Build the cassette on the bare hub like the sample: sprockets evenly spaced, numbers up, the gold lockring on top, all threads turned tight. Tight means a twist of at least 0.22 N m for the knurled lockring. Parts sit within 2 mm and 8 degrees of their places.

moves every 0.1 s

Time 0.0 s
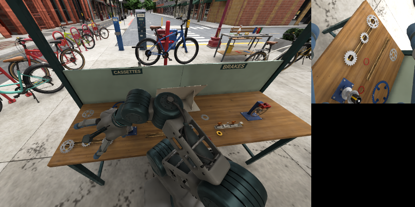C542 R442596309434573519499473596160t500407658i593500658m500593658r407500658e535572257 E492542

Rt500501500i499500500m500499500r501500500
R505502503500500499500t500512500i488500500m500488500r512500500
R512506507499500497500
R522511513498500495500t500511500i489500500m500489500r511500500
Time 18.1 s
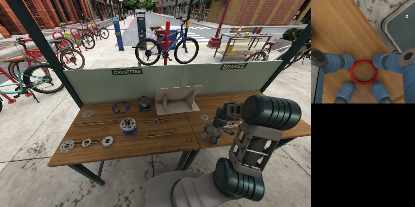C542 R596679349500600500403500475046t500468657i533500657m500533657r468500657e582560303 E492542

hold
Rt500505500i495500500m500496500
R499502499t500505500i495500500m500496500r504500500
Rt500505500i496500500m500496500r504500500
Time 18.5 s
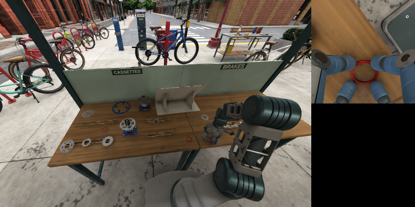C542 R596679349500600500403500475037t500472657i528500657m500529657r471500657e582560303 E492542

Rt500505500i496500500m500496500r504500500
Rt500505500i495500500m500496500r504500500
Rt500505500m500496500r504500500
Rt500505500i495500500m500495500r504500500
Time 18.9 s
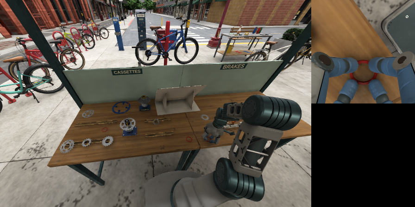C542 R596679349500600500403500475029t500477658i524500658m500525657r475500657e582560303 E492542

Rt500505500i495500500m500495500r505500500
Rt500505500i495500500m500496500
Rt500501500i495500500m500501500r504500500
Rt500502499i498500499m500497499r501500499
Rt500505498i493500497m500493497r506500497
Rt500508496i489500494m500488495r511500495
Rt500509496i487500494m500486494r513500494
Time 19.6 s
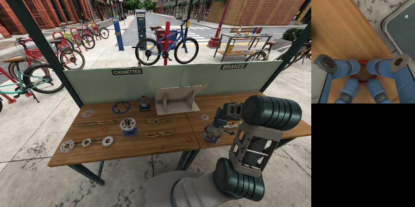C542 R596678349500600500403500475023t500481658i520500658m500522658r479500657e582560303 E492542

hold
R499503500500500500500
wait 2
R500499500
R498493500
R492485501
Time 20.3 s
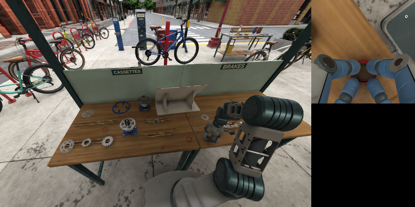C542 R595677349500600500403500475022t500481658i520500658m500522658r479500657e581560301 E492542

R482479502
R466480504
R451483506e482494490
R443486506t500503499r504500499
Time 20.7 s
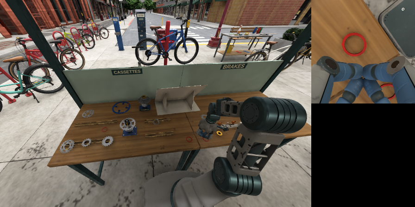C542 R579669351500600500403500475005t500488655i511500654m500512654r488500653e575556297 E492542

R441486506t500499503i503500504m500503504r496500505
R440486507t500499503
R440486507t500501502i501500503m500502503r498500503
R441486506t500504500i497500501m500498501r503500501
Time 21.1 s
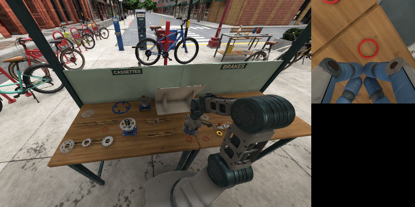C542 R554663353500600500403500475008t500488658i513500657m500515657r485500657e567555296 E492542

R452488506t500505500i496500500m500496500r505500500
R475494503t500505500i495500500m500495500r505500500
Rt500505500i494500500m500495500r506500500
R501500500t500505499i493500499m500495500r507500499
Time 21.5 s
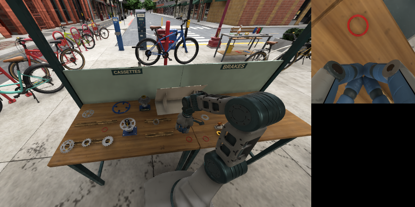C542 R544660354500600500403500475003t500490659i512500659m500512658r488500659e563554298 E492542

Rm500494499
R500500500t500507497i493500496m500494497r507500496
R507501499t500502498i497500497m500498498r503500497
R517502498t500488500i509500498m500510498r491500498
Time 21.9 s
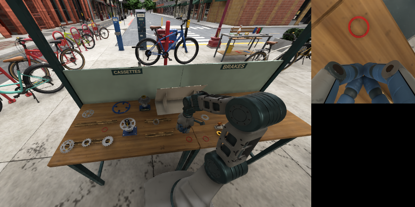C542 R546660354500600500403500475003t500490659i512500659m500512659r488500659e564554298 E492542

R529504497t500481499i520500499m500519499r481500499
R540505496t500482499i519500499m500519499r481500499
R546506495t500486498i515500499m500515499r485500499
R547507495m500508500
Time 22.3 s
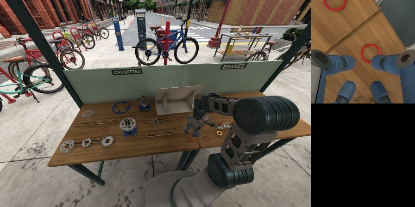C542 R563663352499600500403499475042t500469658i531500658m500531657r469500657e568554295 E492542

R547507495
R547506495r499500500
R544505495
R539505496
